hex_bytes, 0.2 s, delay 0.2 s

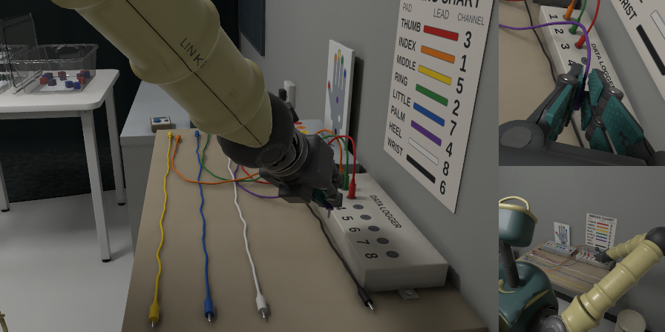R 118 306 651, 49 61 63, 86 -22 -46, 10. Base. Camera 1219, 0 38 92, 100 0 0

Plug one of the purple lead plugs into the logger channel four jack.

8A88158DC7229578D3F2A800800800
